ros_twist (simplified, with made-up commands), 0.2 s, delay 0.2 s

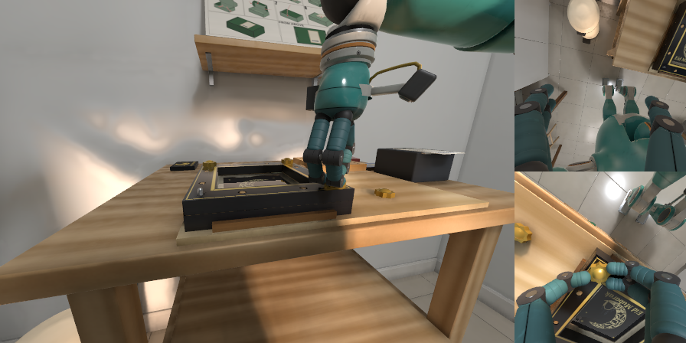R 356 -223 851, 0 0 -100, -48 88 0, 19, tips 0 -21 130, 12 16 131, -12 14 131. L 359 192 1068, 0 0 -100, 0 -100 0, 126, tips 0 75 145, 12 -74 147, -12 -74 147. Base. Camera 177 -34 921, 91 -36 -22, -37 -93 0

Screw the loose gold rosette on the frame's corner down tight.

right_twist: {linear: {x: 0.002, y: -0.001, z: 0.000}, angular: {x: 0.00, y: 0.00, z: -2.04}}
right_gripper: {position: 0.004}
right_thumb: {thumb_x: 0.000, thumb_y: -0.010, thumb_z: 0.010}
right_index: {index_x: 0.000, index_y: 0.010, index_z: 0.005}
right_middle: {middle_x: 0.000, middle_y: 0.010, middle_z: 0.010}
left_twist: {linear: {x: 0.000, y: 0.000, z: 0.000}, angular: {x: 0.00, y: 0.00, z: 0.00}}
left_gripper: {position: 0.126}
left_thumb: {thumb_x: 0.000, thumb_y: 0.000, thumb_z: 0.000}
left_index: {index_x: 0.000, index_y: 0.000, index_z: 0.000}
left_middle: {middle_x: 0.000, middle_y: 0.000, middle_z: 0.000}
cmd_vel: {linear: {x: 0.000, y: 0.000}, angular: {z: 0.00}}
